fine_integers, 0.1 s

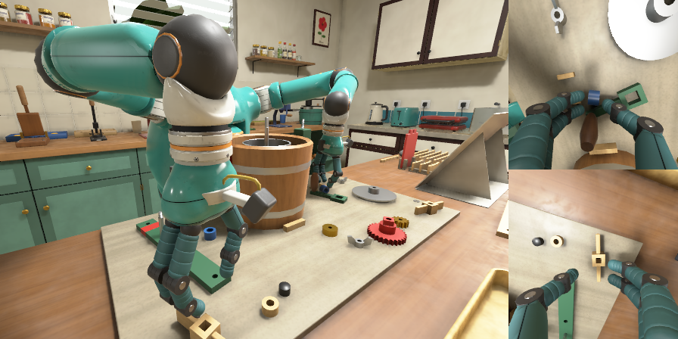R 623 -396 95, -1 0 -100, 20 -98 0, 42, tips 0 -30 146, 12 29 147, -12 29 147. L 466 143 55, -7 2 -100, 92 -39 -7, 24, tips 0 21 145, 12 -20 147, -12 -20 146. Base. Camera 825 -518 296, -69 67 -28, 69 72 0
62290,-39585,9503,-31251,-3129,115,4206,0,-3011,14563,1151,2914,14700,-1151,2896,14657,46606,14300,5515,-25760,-16989,680,2447,0,2136,14537,1151,-2044,14651,-1152,-1997,14631,0,0,0

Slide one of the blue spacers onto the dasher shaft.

62295,-39584,9505,-31249,-3130,114,4224,0,-3037,14558,1152,2924,14693,-1152,2920,14650,46585,14289,4175,-25771,-16998,661,2424,0,2118,14545,1152,-2015,14644,-1152,-2008,14626,-9,5,1
